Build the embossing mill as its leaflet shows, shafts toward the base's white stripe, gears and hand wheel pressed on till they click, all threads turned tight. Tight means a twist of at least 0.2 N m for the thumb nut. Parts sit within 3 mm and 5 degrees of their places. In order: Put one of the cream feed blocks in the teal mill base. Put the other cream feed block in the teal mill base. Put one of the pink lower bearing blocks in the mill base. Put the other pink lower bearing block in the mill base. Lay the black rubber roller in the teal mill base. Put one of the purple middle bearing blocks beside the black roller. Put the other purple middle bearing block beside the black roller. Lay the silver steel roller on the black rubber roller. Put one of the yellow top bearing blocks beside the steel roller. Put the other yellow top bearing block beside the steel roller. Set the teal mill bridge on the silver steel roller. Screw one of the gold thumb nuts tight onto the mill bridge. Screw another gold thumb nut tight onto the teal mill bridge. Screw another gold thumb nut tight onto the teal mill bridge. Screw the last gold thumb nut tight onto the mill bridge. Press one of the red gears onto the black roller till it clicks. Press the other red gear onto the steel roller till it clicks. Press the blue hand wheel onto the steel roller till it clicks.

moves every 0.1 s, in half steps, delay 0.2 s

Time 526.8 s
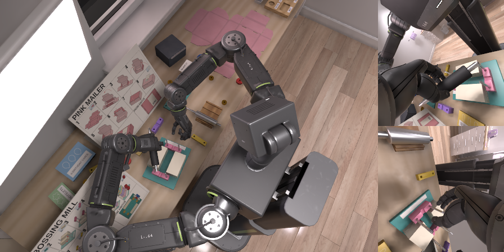C567 R494765352456579457589529464027t513519605i520559605m505560605r492533556l482533550e548709422 L472749330502598519402506483023t512480604i519445605m504444605r491464547l482465543e446706247

L539508495510556504500e497464545
L537510496510552504500e498472542
L530528494508542503500e498480533
L522546495505528502500e499494529
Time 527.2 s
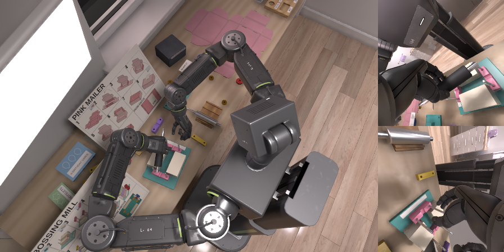C567 R494766352456579457589529464027t513519605i520559605m505560605r492533556l482533550e547708422 L479751330507597524402503517023t512480604i519445605m504444605r491464547l482465543e446701253

L512558497e498506522
L506560498501506502500
L503556497
L501552497
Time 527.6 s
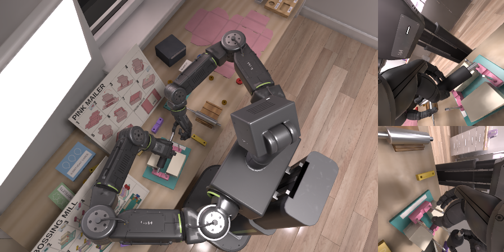C567 R494765352456579457589529464027t513519605i520559605m505560605r492533556l482533550e547708422 L483758329511596526407500537023t512480604i519445605m504444605r491464547l482465543e445700258

L502532499500500500500
hold
hold
hold
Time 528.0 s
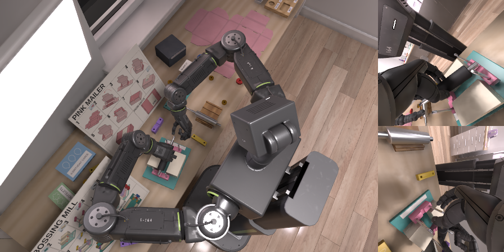C567 R494766352456579457589529464027t513519605i520559605m505560605r492533556l482533550e547708422 L483768329511596526407500538023t512480604i519445605m504444605r491464547l482465543e445704260

hold
L501498497
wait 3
L502496499496498502500
L504496498494498502500
L503496497493498503500
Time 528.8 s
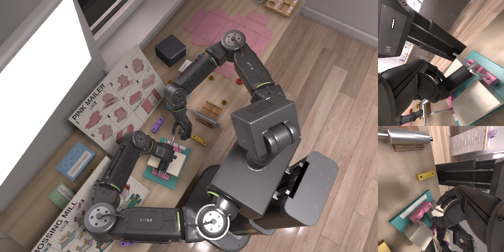C567 R494766352456579457589529464027t513519605i520559605m505560605r492533556l482533550e547708422 L483768329511596526407500538023t512480604i519445605m504444605r491464547l482465543e445705260

L503496497493498503500
hold
hold
L501496497498500501500
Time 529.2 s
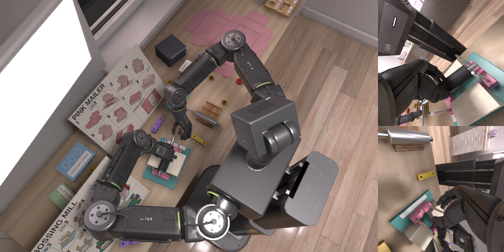C567 R494766352456579457589529464027t513519605i520559605m505560605r492533556l482533550e547708422 L483768329509597522407500536023t512480604i519445605m504444605r491464547l482465543e445704261

hold
hold
L502498499
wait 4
L502500499
L502504499
L502510499
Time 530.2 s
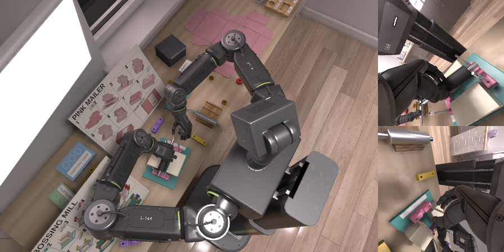C567 R494766352456579457589529464027t513519605i520559605m505560605r492533556l482533550e547708422 L483768329509597521407501536023t512480604i519445605m504444605r491464547l482465543e445703262

L502512499
L502512499
L502512499
L502512499
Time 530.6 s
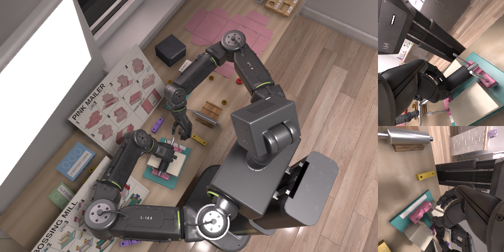C567 R494766352456579457589529464027t513519605i520559605m505560605r492533556l482533550e547708422 L483770329509597521407501536023t512480604i519445605m504444605r491464547l482465543e445704262

L502512499e499502509
L502510499501500502500
L502510499t504473490m501513494
L501510497
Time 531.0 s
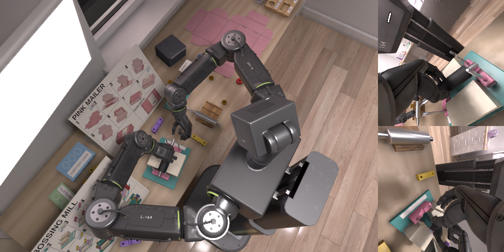C567 R494766352456579457589529464027t513519605i520559605m505560605r492533556l482533550e547708422 L483773329509597521407501536023t512480604i519445605m504444605r491464547l482465543e445706263

L501512497
L501512497
L502512499
L502510499
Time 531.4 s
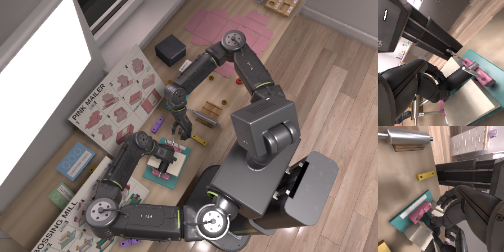C567 R494765352456579457589529464027t513519605i520559605m505560605r492533556l482533550e547708422 L483775329508597521407500536023t513480604i519445605m507444605r491464547l482465543e445706263

hold
hold
hold
R494510491
